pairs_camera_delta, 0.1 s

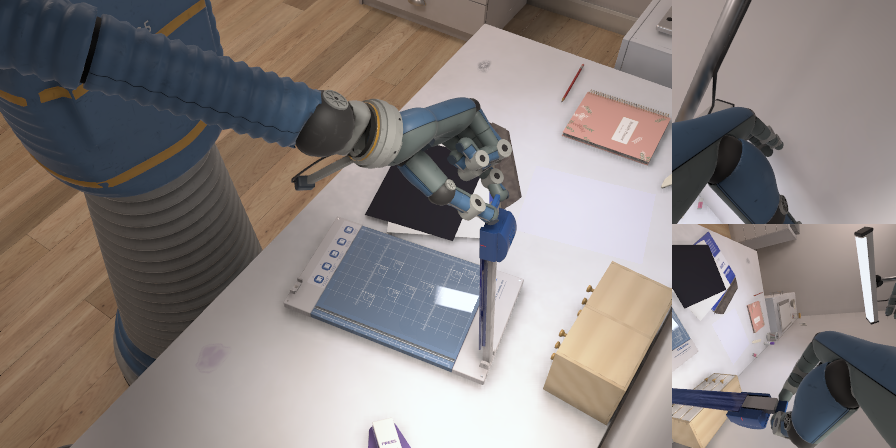R 229 -37 1046, 72 65 25, 44 -71 55, 7, tips 27 52 197, 29 98 200, 11 72 101, -18 69 90. L 336 -535 1013, 17 95 -26, -98 18 1, 154, tips 26 17 196, 37 -167 198, 7 -168 200, -22 -169 194. Camera 1275, -6 -63 -77

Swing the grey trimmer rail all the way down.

R: position x=-61 y=-13 z=+31 rotation rx=+1.0 ry=-1.8 rz=+0.7 grip=-7 thumb thumb_x=+1 thumb_y=+19 thumb_z=-6 index index_x=+3 index_y=-21 index_z=-7 middle middle_x=+0 middle_y=+0 middle_z=+0 ring ring_x=+0 ring_y=-1 ring_z=+0 | L: position x=+0 y=+0 z=+0 rotation rx=+0.1 ry=+0.0 rz=-0.1
